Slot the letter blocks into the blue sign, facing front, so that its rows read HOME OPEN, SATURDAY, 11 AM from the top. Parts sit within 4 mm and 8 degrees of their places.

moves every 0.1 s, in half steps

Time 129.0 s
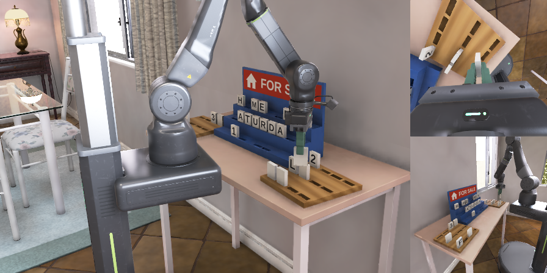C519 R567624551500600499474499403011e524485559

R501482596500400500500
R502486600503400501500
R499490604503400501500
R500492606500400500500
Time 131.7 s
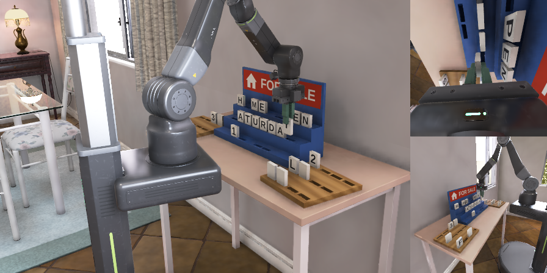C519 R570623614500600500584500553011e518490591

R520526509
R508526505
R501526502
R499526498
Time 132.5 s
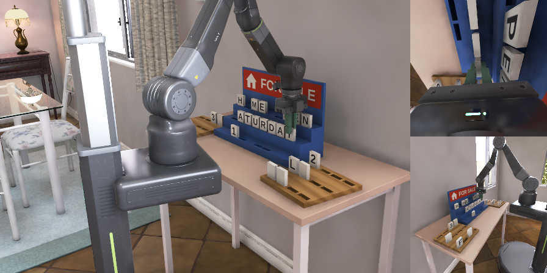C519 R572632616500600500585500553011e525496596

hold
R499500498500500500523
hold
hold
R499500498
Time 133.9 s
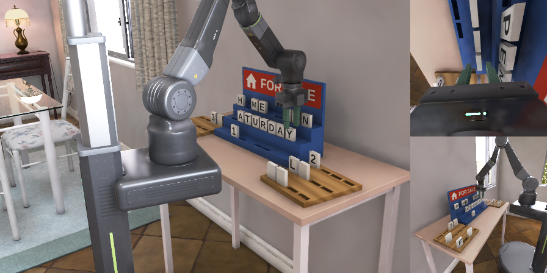C519 R573625613500600501585499553034e522492592

R507484425500504500500
R505498407500506500500
R502512395500506500500
R499524390500506500500
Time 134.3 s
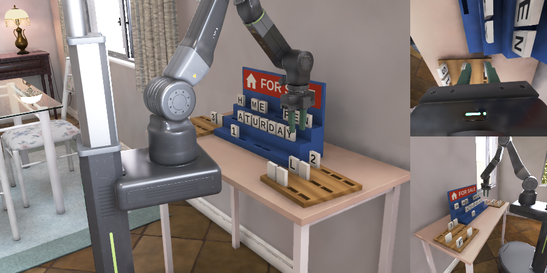C519 R574625594500600501587499549034e523489582

R498532391497506499500
R498534395497506499500
R499532411
R498526428500504500500
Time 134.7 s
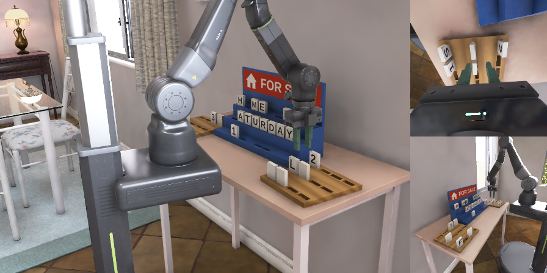C519 R574632572500600501589500546034e531491573

R497516454
R496508479
hold
hold
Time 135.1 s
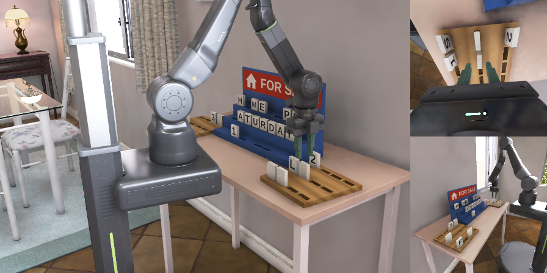C519 R573635565500600501589500545034e534492570

R500498500
hold
hold
hold
R498498501
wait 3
R498516501
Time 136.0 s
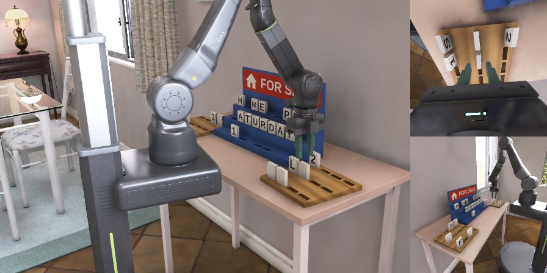C519 R574634566500600500589500545034e534492570

R500534500
R500542500
R499540498500500500466
R497528499
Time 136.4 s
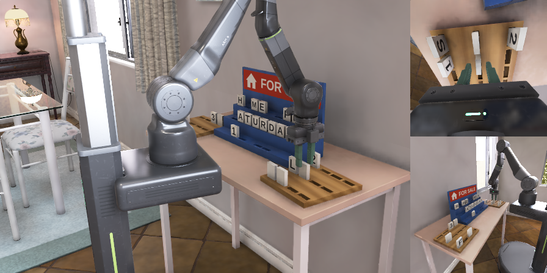C519 R574643566500600500589500545034e541498572

R497512499
R497502499
hold
hold
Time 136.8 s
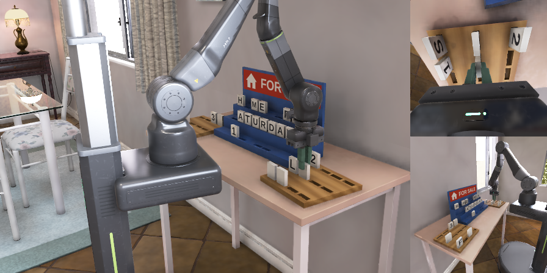C519 R574645566500600500589500545011e542499573

R499482498
R499464498
R497450499
R498444501500504500500
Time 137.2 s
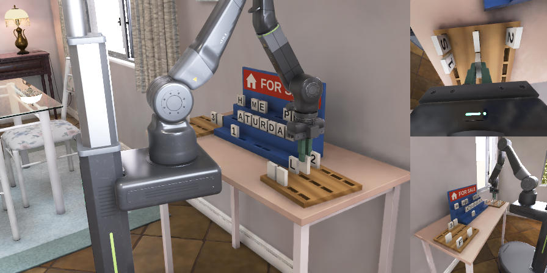C519 R574636565500600500590500544011e537495571

R500440500497522499500
R500442500496544498500
R496452512496564498500
R489460528498580497500
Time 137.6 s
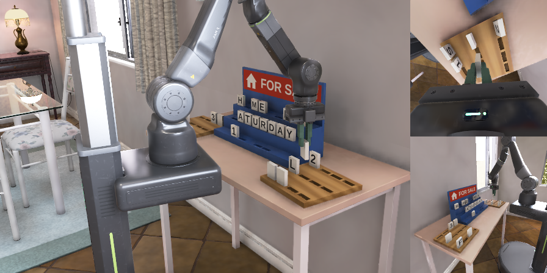C519 R574626567501600498599499515011e527487569

R479470546498590497500
R471478563500596496500
R465488576502600496500
R460494584502602496500
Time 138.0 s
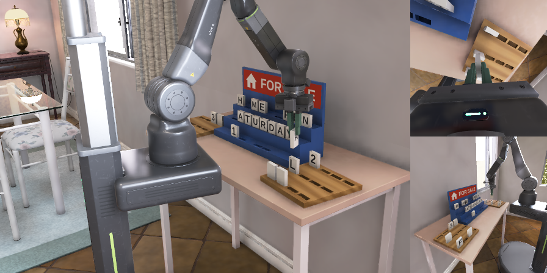C519 R567621582502600496578496438011e518484575

R457500593503602498500
R454504600503600498500
R452508601505600497500
R452512601506602499500
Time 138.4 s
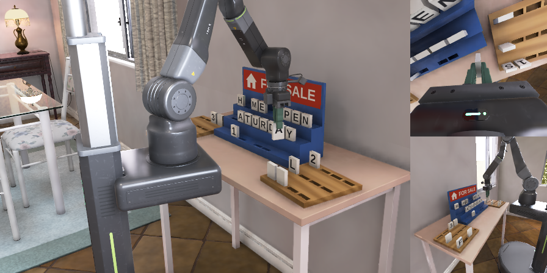C519 R558622604502600496513496401011e512485586

R454514600506602499500
R456514596504600500500
R460514587504596500500
R465514576504590500500
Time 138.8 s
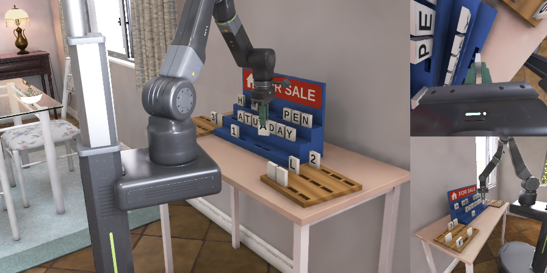C519 R548626625501600498443499418011e508488597

R471512563506576501500
R477510550504560502500
R486506527503538501500
R495500510502518499500
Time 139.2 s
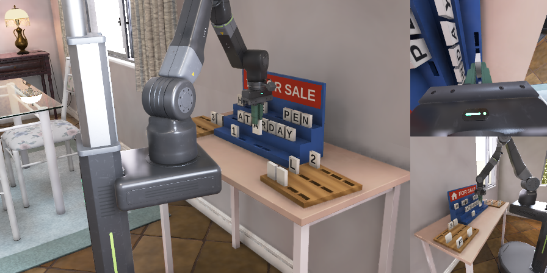C519 R544628634500600500416500446011e506491603

hold
R499498498
R499500498500500500500
hold
R499502498
R502514496
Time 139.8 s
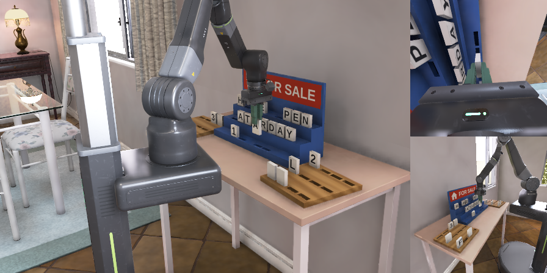C519 R544628635500600500415500447011e506491604

R504528495
R502536496
R501540497
R501536497
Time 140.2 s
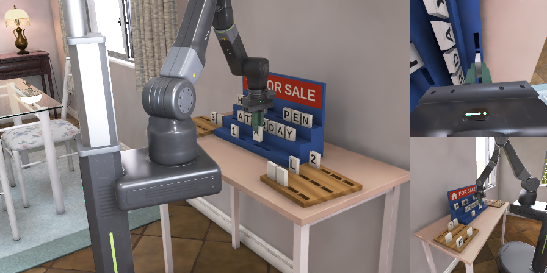C519 R545636634500600500415500447011e509496609

R499530498
R499524498
R499520498
R499516498
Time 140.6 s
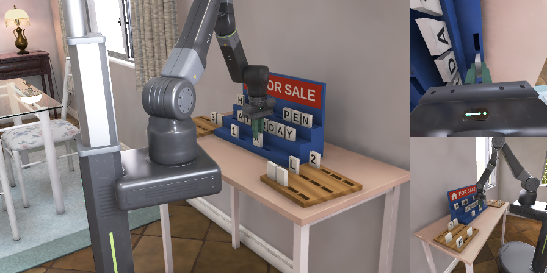C519 R545642634500600500415500447011e512500612

R499512498
hold
hold
R499502498500500500523
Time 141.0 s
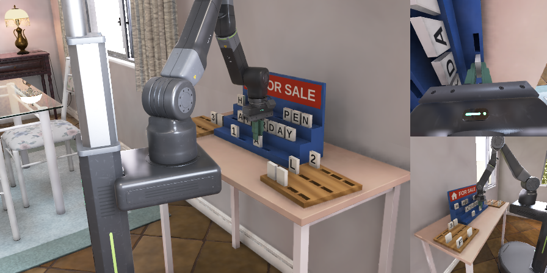C519 R545643634500600500415500447011e512500613

hold
hold
hold
hold
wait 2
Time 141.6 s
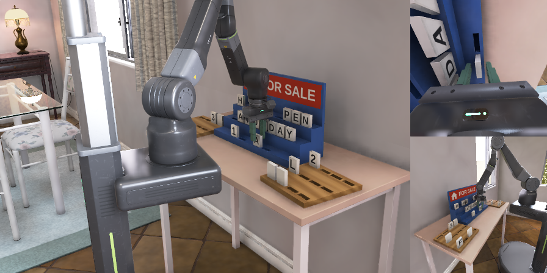C519 R545644634500600500415500447034e512501614

hold
hold
R500498496
hold
R500498496
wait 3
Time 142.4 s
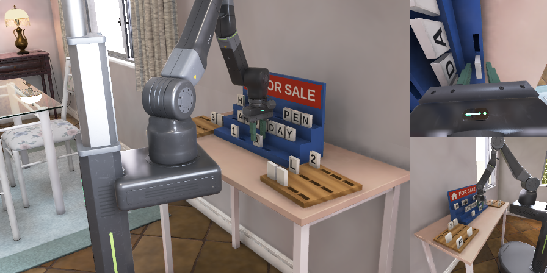C519 R545643634500600500415500447034e512501613

R499478498
R500458493
R504454472
R509462447500502500500
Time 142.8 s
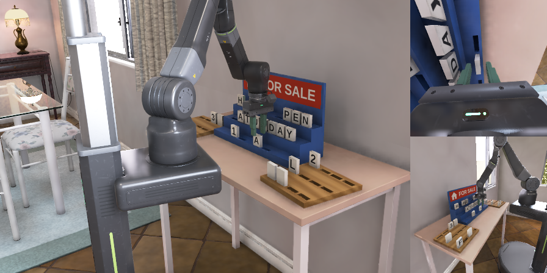C519 R545637631500600500415500447034e510496608

R511470423500504500500
R508480403500504500500
R505488388500506500500
R506494378500506500500
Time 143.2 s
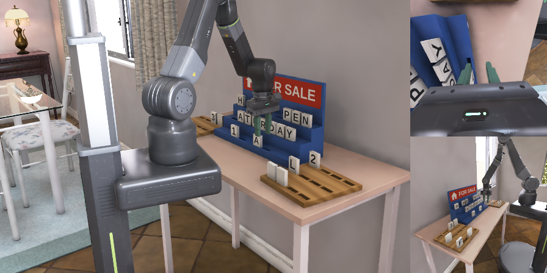C519 R547632615500600500414500449034e512489596

R506500374500506500500
R504504375
R501506381499504498500
R502508390499506498500
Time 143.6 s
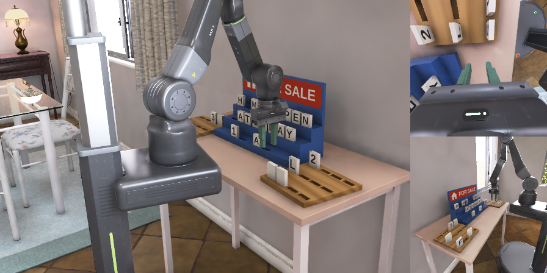C519 R548633584500600501412500453034e518487583

R501508407
R501508426498502501500
R500504455
R499502479
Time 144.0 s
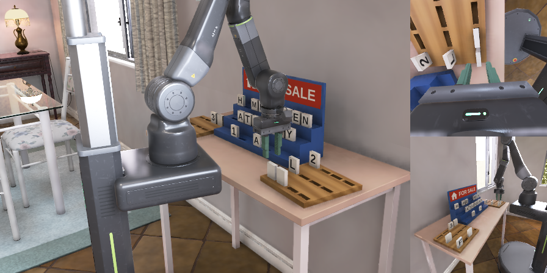C519 R548634568500600501411500455034e523487574

R499500494
hold
hold
hold
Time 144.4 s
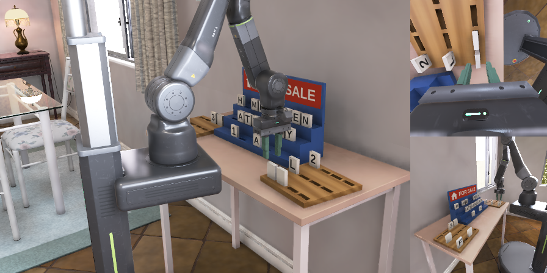C519 R548634567500600500411500455034e524487574

hold
R498500501
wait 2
R500500500
hold
R500502500
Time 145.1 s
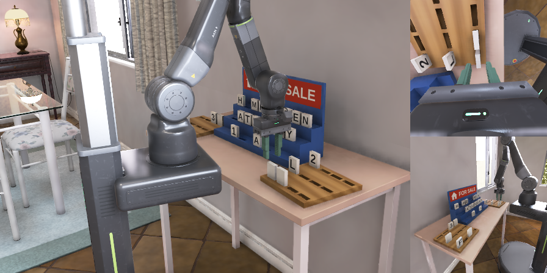C519 R549635568500600500411500455034e524487574

R500516500
R500534500
R500542500
R500540500500500500466
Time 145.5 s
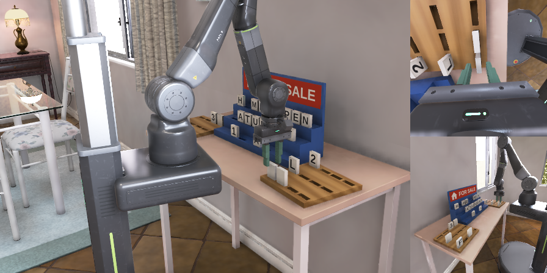C519 R549642568499600500411499455034e531492577

R499526498
R497512499
R497504499
hold
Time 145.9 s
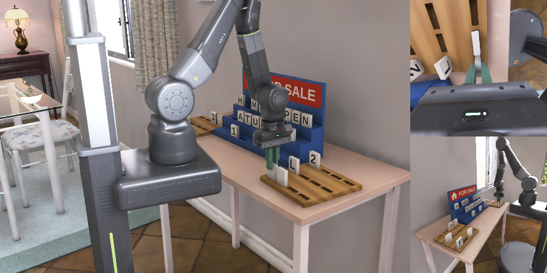C519 R549645568500600500411500455011e535495579

hold
R497484499
R497466499
R497450499
R498444504500498500500
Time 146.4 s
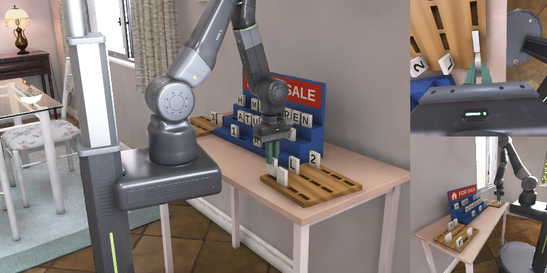C519 R549638568500600500411500455011e528490576

R493446523500482500500
R489454547500462500500
R482460570500444500500
R477466588500430500500
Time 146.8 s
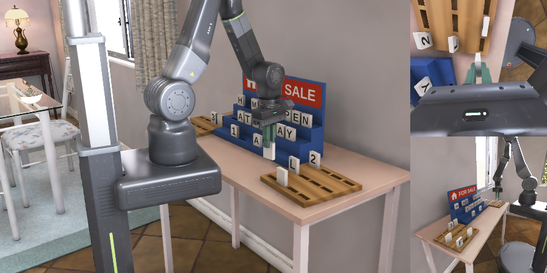C519 R547629575500600500422500438011e514483577

R475472603500418500500
R472478614501410502500
R469484621501404502500
R470486625503402501500
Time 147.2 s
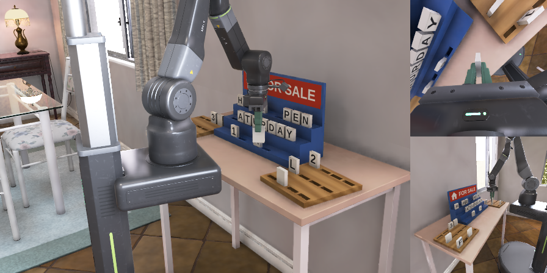C519 R541623602500600499484499401011e503481585

R471490627503400501500
R471492627501400502500
R469496628501400502500
R469498628501400502500
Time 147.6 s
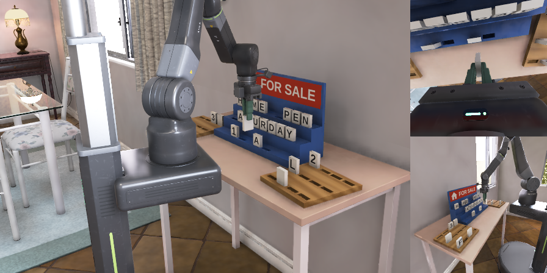C519 R534621630500600499557499418011e497484597

R471498627501400502500
R473498626503400501500
R472500621503402501500
R473502616501406502500
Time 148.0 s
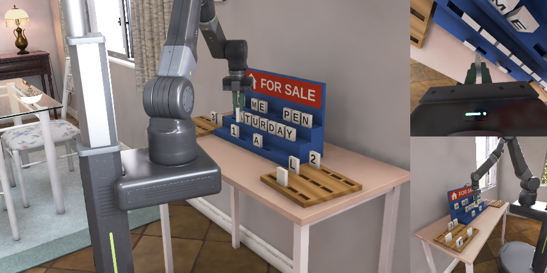C519 R528621659500600500598500480011e493491610

R477502606501412502500
R479502595503420501500
R483500579502434499500
R489500561502448499500
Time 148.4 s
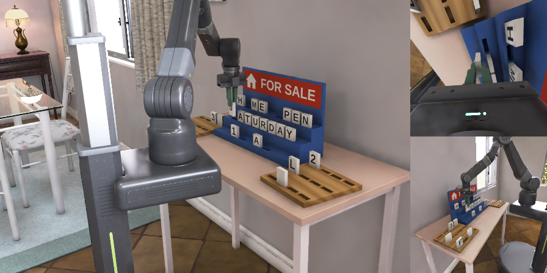C519 R524621680500600499592500540011e491499621

R496500535502468499500
R500498514502486499500
hold
hold
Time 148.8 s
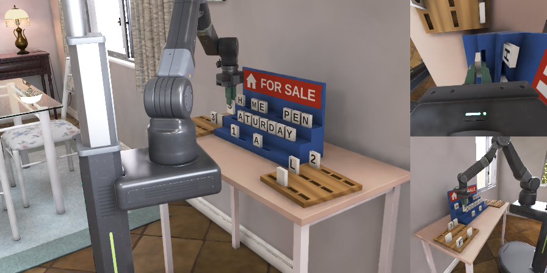C519 R523621686500600500584500554011e491502624

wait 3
R500498496
hold
hold
R501498497
hold
R502500499
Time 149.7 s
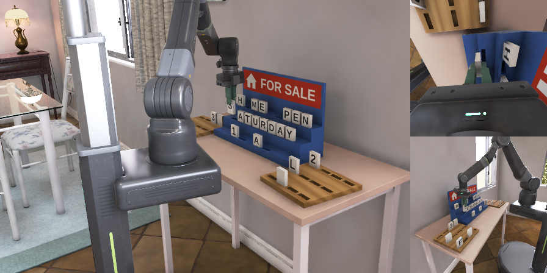C519 R524621685500600500585500553011e491501624

R512506504
R522514510
R517524508
R507528503
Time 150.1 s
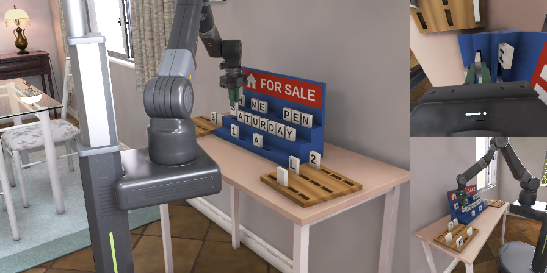C519 R527625687500600500585500553011e493505626

R502526499500500500500
R501524497
R501520497
R501516497
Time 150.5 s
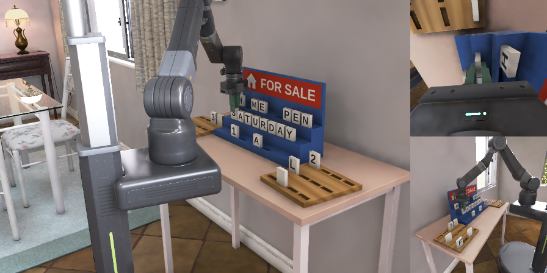C519 R527631687500600500585500553011e494508629

hold
R499500498
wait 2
R499500498500500500523
hold
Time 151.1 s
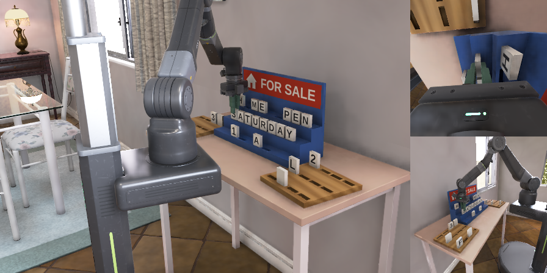C519 R527632688500600500585500553011e494508630

hold
hold
hold
hold
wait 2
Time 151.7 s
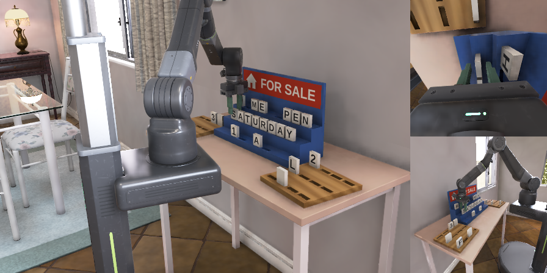C519 R527632688500600500585500553034e494509630

R500476496
R497456499
R481458512
R463474528
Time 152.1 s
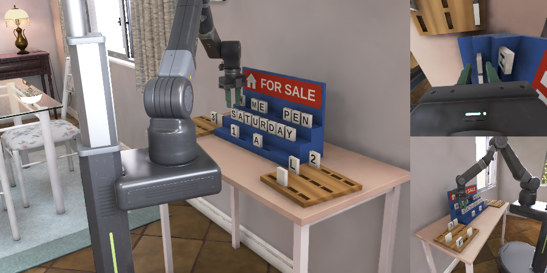C519 R525625690500600500585500553034e492505627

R447486543
R436494552
R424502559
R417510566
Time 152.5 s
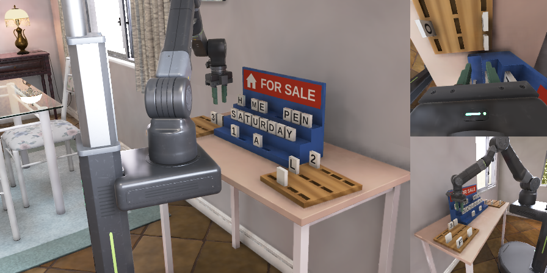C519 R510624702500600499585500553034e485509632

R412516571
R411518572
R412520571
R415524567
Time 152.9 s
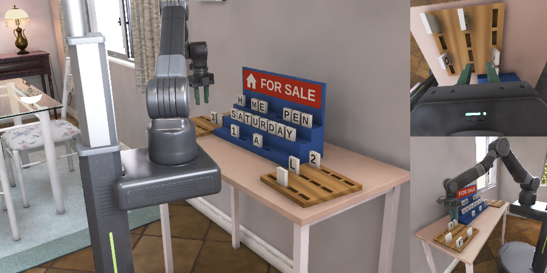C519 R490629719500600499585500553034e474520641

R421524562
R427522557
R441518549
R455514538
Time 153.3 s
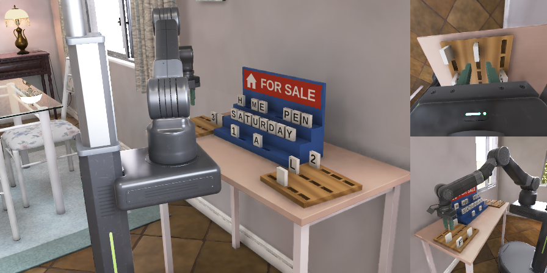C519 R476634731500600499585500553034e466533648

R473508521
R488502507
hold
hold
hold
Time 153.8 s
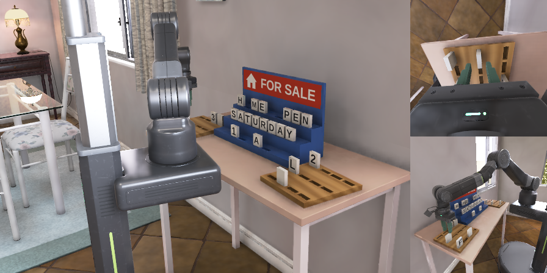C519 R473635733500600500585500553034e464536650

R502516499
R502534499
R501542497
R501538497500500500466
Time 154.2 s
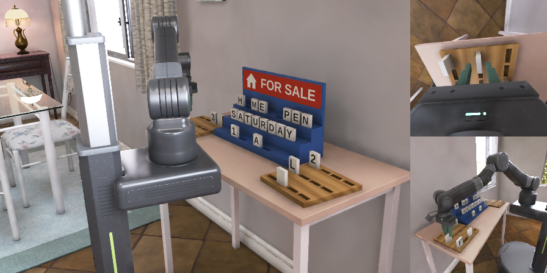C519 R473642733500600499585500553034e464540651

R501526497
R501514497
hold
hold
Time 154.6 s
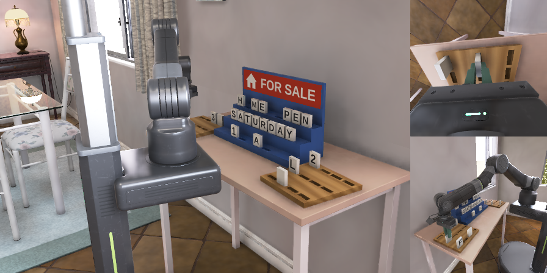C519 R473645734500600500585500553011e464542652

hold
R499482498
R499464498
R501448497
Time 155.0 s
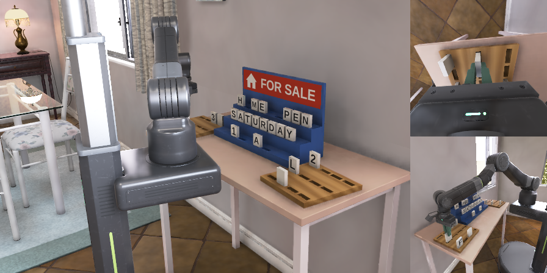C519 R473640733500600500585500553011e464540651

R502442496502504499500
R514442489502524499500
R527448476502548499500
R543454466502570499500
